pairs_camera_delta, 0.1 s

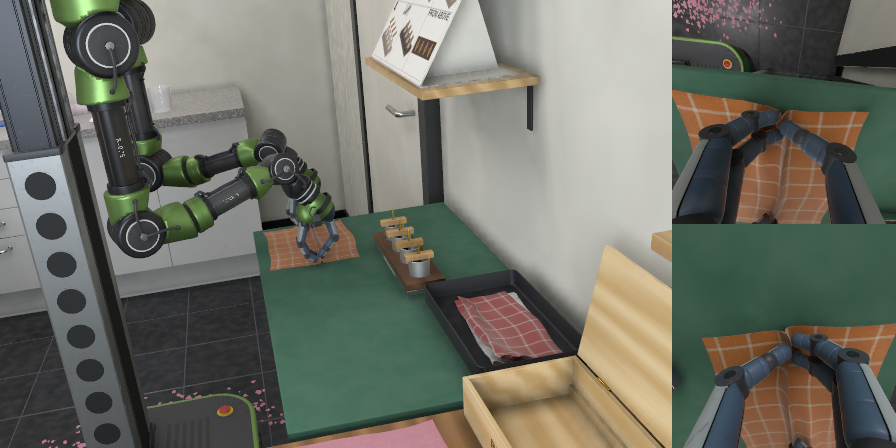R -37 71 1674, 10 92 37, -98 16 -13, 0, tips 0 -1 142, 12 16 145, -12 14 145. L -74 0 1862, 10 92 37, 98 -16 13, 0, tips 0 4 143, 12 -14 144, -12 -7 146. Base. Camera 695, -10 -92 -37

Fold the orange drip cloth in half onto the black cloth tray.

R: position x=+1 y=-1 z=+0 thumb thumb_x=+0 thumb_y=+7 thumb_z=-4 index index_x=+0 index_y=-7 index_z=-2 middle middle_x=+0 middle_y=-8 middle_z=-3 | L: position x=+0 y=-1 z=+1 rotation rx=+0.1 ry=-0.1 rz=+0.1 thumb thumb_x=+0 thumb_y=-10 thumb_z=-4 index index_x=+0 index_y=+2 index_z=+0 middle middle_x=+0 middle_y=+12 middle_z=-4 | base forward=+0 left=+0 turn_left=+0.0
